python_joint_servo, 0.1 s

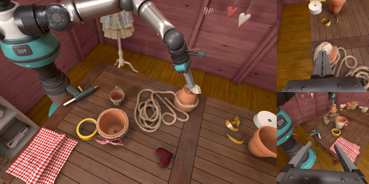R joints 43 60 -25 125 -59 79 -38, 291 -79 213, -12 81 -57, 99 11 -4, 80. L joints 29 103 -46 78 -96 49 40, 325 688 116, 34 43 -84, 79 -61 0, 2. Torso joints 110. Camera 682 357 617, -59 14 -80, 22 98 1
right.servo_j([0.748, 1.046, -0.438, 2.174, -1.024, 1.379, -0.669])
right.gripper.move(0.080)
left.servo_j([0.503, 1.803, -0.806, 1.366, -1.677, 0.859, 0.705])
left.gripper.move(0.002)
torso.move(0.110)

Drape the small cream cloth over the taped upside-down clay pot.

right.servo_j([0.752, 1.042, -0.441, 2.173, -1.027, 1.380, -0.665])
left.servo_j([0.500, 1.802, -0.819, 1.385, -1.668, 0.849, 0.715])
left.gripper.move(0.003)
